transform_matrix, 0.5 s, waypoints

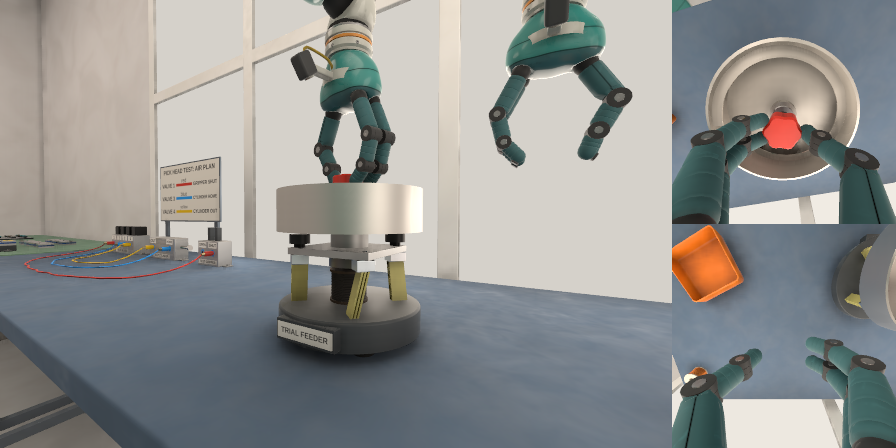R 552 -198 222, 0 0 -100, 41 91 0, 48, tips 0 -33 145, 12 32 146, -12 32 146. L 569 32 196, 0 0 -100, 69 72 0, 33, tips 0 25 145, 12 -25 146, -12 -25 147. Base. Camera 187 9 144, 99 10 -2, 10 -99 0
right matrix: -0.911 0.413 0.000 0.552 0.413 0.911 0.004 -0.198 0.002 0.004 -1.000 0.222; gripper: 0.048; thumb: 0.000 -0.033 0.145; index: 0.012 0.032 0.146; middle: -0.012 0.032 0.146
left matrix: -0.722 0.692 0.001 0.569 0.692 0.722 -0.002 0.032 -0.002 -0.001 -1.000 0.196; gripper: 0.033; thumb: 0.000 0.025 0.145; index: 0.012 -0.025 0.146; middle: -0.012 -0.025 0.147
base: 0.000 0.000 0.000

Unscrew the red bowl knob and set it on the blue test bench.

right matrix: -0.911 0.413 0.000 0.552 0.413 0.911 0.004 -0.198 0.002 0.003 -1.000 0.222; index: 0.012 0.032 0.147; middle: -0.012 0.032 0.147
left matrix: -0.958 -0.285 0.003 0.567 -0.285 0.958 0.000 0.032 -0.003 -0.001 -1.000 0.196; gripper: 0.034; thumb: 0.000 0.027 0.145; index: 0.012 -0.026 0.146; middle: -0.012 -0.027 0.147
base: -0.001 0.000 0.000
